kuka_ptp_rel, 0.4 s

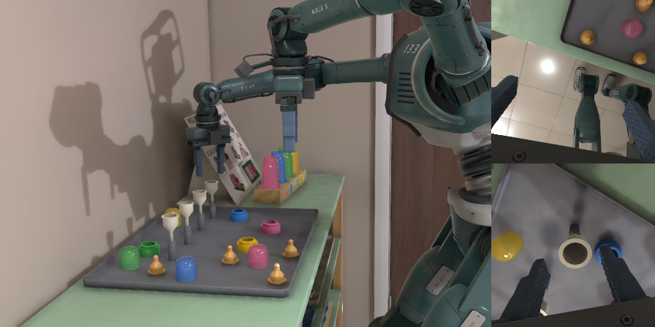R joints 86 26 -95 53 -89 83 -100, 610 -228 137, 0 0 -100, -80 -60 0, 54. L joints -31 123 39 121 116 -79 48, 367 274 294, 0 0 -100, 0 -100 0, 110. Torso joints 388. Base. Camera 314 1415 468, 12 -98 -19, -99 -11 -3

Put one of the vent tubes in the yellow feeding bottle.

R: PTP_REL {A1 -0.33, A2 -0.70, A3 -0.04, A4 -0.91, A5 -0.06, A6 -0.26, A7 -0.19}
L: PTP_REL {A1 -0.04, A2 -0.05, A3 -0.03, A4 -0.06, A5 -0.03, A6 0.00, A7 -0.08}
